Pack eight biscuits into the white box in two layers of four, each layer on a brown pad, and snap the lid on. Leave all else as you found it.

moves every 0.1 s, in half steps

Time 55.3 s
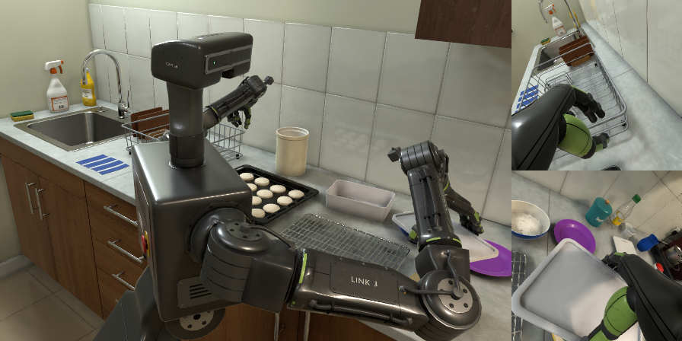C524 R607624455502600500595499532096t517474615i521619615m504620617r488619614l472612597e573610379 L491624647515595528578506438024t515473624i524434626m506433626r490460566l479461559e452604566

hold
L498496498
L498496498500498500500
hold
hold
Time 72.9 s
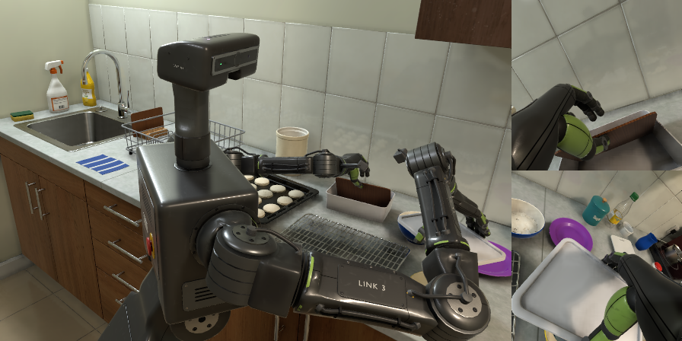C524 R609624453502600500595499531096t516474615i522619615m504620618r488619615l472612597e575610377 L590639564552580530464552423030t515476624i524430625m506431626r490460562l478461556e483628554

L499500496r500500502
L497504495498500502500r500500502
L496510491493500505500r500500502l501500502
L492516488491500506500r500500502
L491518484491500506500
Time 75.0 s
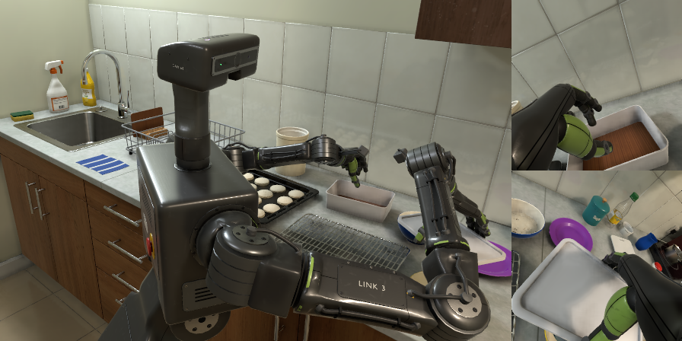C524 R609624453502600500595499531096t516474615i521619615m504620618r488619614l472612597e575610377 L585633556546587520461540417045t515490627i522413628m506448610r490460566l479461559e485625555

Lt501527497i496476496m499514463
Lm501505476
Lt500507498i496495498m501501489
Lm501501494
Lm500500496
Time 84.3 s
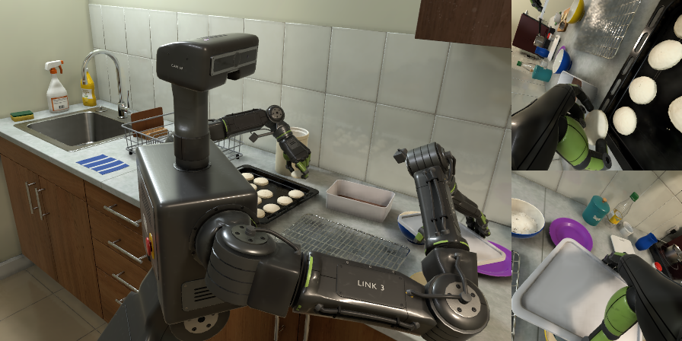C524 R609624453501600500595499531096t516474615i521620615m504620618r488619615l472612597e575610377 L545649587526595516446501584030t516484607i516422608m506455563r490457556l478459551e457609564

L598484459502476490500e547506498
L598490459502478490500e556508495
L600496459504478491500
L602498460504476491500
L602500460502476492500
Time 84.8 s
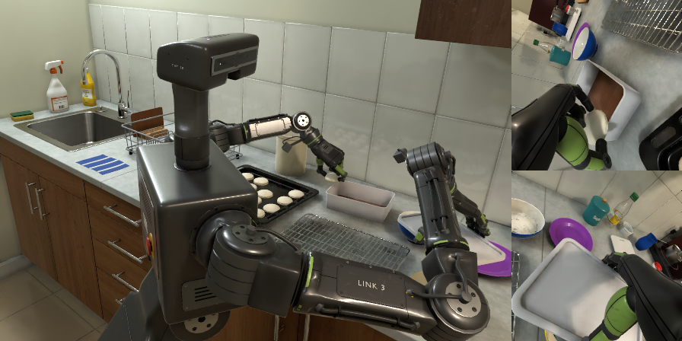C524 R609623453502600500595499531096t516474615i521620615m504620618r488619615l472612597e575610377 L573647577529593524429504570030t516484607i516422608m506455562r490457556l478459551e472611563

L600498459504478491500
L600498459504478491500
L600498459504476491500
L594498462504478493500
L558498475503488495500
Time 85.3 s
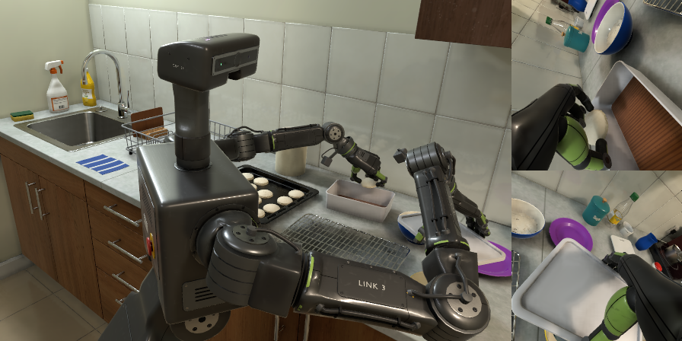C524 R609624453502600500595499531096t516474615i521620615m504620618r488619615l472612597e575610377 L600647567530590532416509554030t516484607i516422608m506455562r490457556l478459551e493613555

hold
L496500501
hold
hold
hold
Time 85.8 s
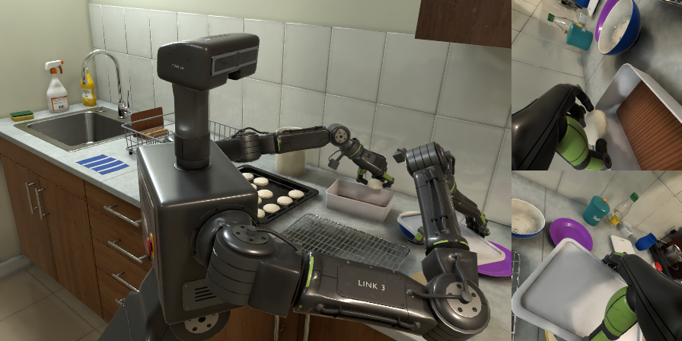C524 R609623453502600500595498531096t516474615i521620615m504620618r488619615l472612597e575610377 L603647566530589533415509552030t516484607i516422608m506455562r490457556l478459551e494613554

L498500498500498500500
L498500498
hold
hold
L495524493500504500500
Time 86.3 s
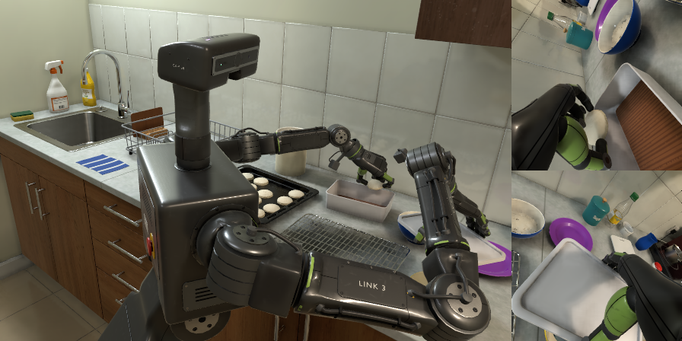C524 R609624453502600500595499531096t516474615i521620615m504620618r488619615l472612597e575610377 L603647566530589533415509552030t516484607i516422608m506455562r490457556l478459551e494613554

Ri501491504r500493503 L494552489e499520496
L496564491500502500500e499522494
L497558495
L499544496
L498528498
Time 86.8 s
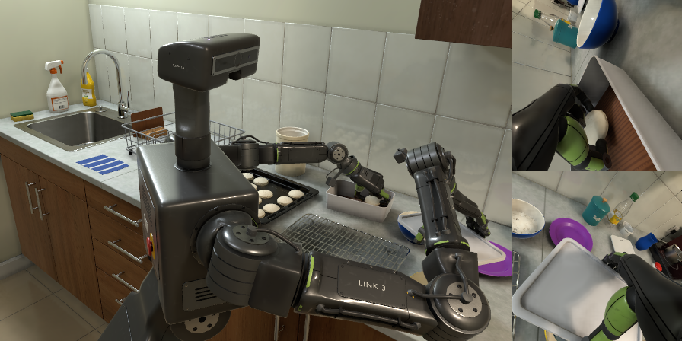C524 R609624453502600500595499531096t516474615i522620615m504620617r488619615l472612597e575610377 L602662565530590532416509553030t516484607i516422608m506455562r490457556l478459551e494619553

L496514497
L496508497t499495499
hold
hold
hold
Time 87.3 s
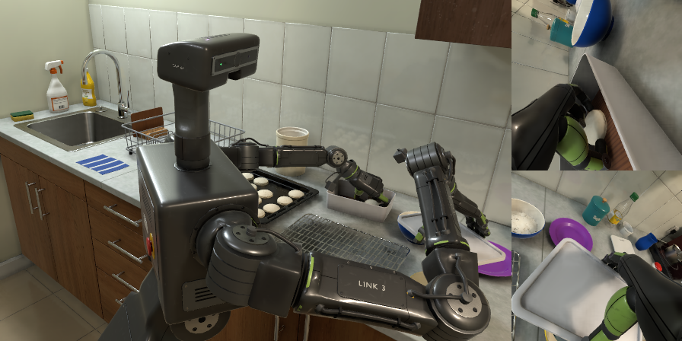C524 R609623453502600500595499531096t516474615i522620615m504620617r488619615l472612597e575610377 L602665565531590532416509553030t515484607i516422608m506455562r490457556l478459551e494620552

Lt500496500i501505499
L498496498t500499500i500502500
L497492495t500501502i500499502
L495482495t499503503i499497505
L497454495t499504506i499496506
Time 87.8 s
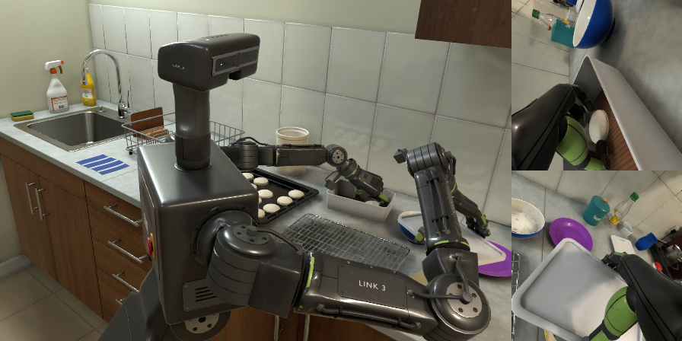C524 R609624453501600500595499531096t516474615i522620615m504620617r488619615l472612597e575610377 L602663564530590532416509553033t514486610i516419611m506455562r490457556l478459551e493619553

L495428497t500503504i499496505m500501505r500502504l500500503
L482420500t501503503m500502507r500501503l500501503
L462430504500496502500m500501508r500502507l501502506
L432456513497492504500m500500506r500500504
L406478519495490505500m500500504r500500504l500500503
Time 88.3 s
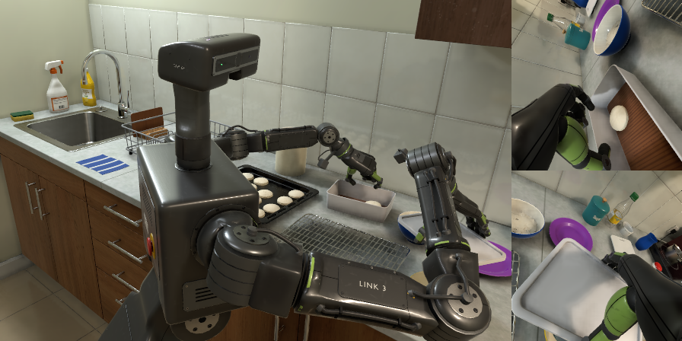C524 R609624453501600500595499531096t516474615i522620615m504620617r488619615l472612597e575610377 L591647566528590533414509550038t515489614i515416615m506456572r490459563l479461557e485613558

L394492521494490507500m500500503r500500502l500500502
L392494521493490507500r500500502l500500502e407478526
L394496521493488507500
L394496521495488505500r500501501
L394496519495488505500r500501501
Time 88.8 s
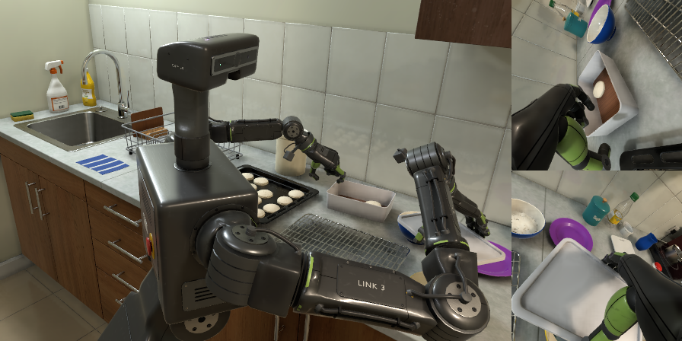C524 R609624453501600500595499531096t516474615i522620615m504620617r488619615l472612597e575610377 L562646573520593531409506540038t515490614i515416615m506457574r490459565l478461559e458607565

L396496521494488507500
L396500521494490507500
L396504521494490507500
Rt497503501i499490504 L396510521494488507500
L396518521495488505500
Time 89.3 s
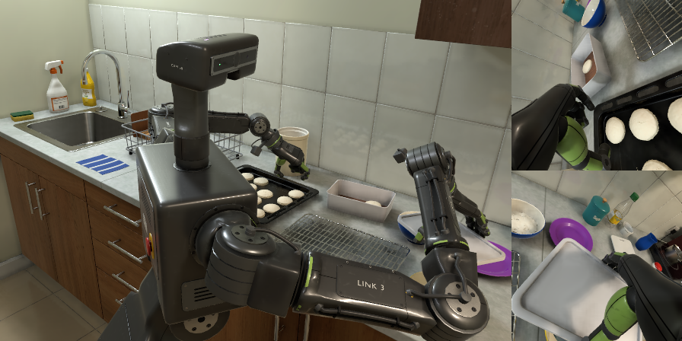C524 R609623453502600500595499531096t516474615i521620615m504620618r488619615l472612597e575610377 L533648579512595528405503530038t515490614i515416615m506457574r490460566l478461559e433597562

L398520522495488505500
L404520521495488505500
L425516515497492505500
L449510508497496504500
L475504503
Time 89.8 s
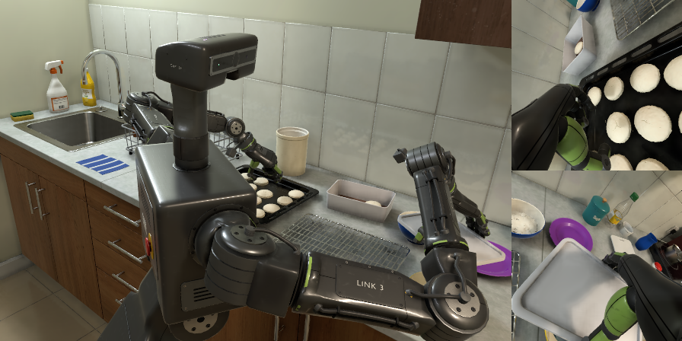C524 R609623453502600500595499531096t516474615i521620615m504620618r488619615l472612597e575610377 L513653583506597525403501522038t515490614i515416615m506457574r490460566l478461559e419586555

L492498500500498500500
hold
hold
hold
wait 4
Ri501490505r501494502 L501504496
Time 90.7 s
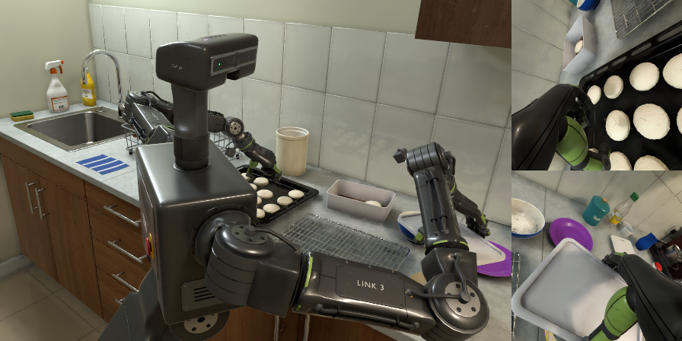C524 R609624453502600500595499531096t516474615i521620615m504620618r488619615l472612597e575610377 L513653583506597525402501522038t515490614i515416615m506457574r490460566l478461559e418586554

L501516496
L501532494
L501542494
L501542494
L501534496
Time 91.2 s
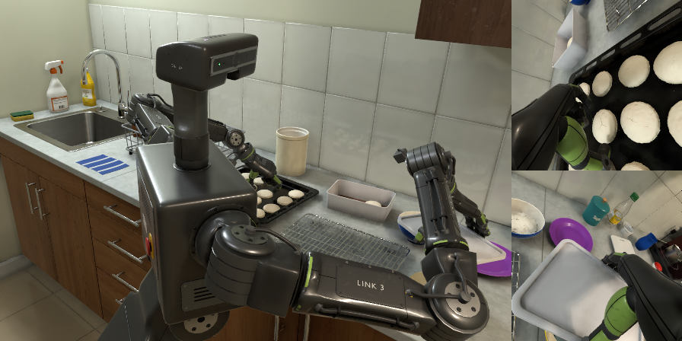C524 R609624453502600500595499531096t516474615i522620616m504620617r489620614l472612597e575610377 L513662583506597525402501522038t515490614i515416615m506457574r490460566l478461559e421587556

L499526496
L496520497
L496514497502500502500
L498516498
L498516498
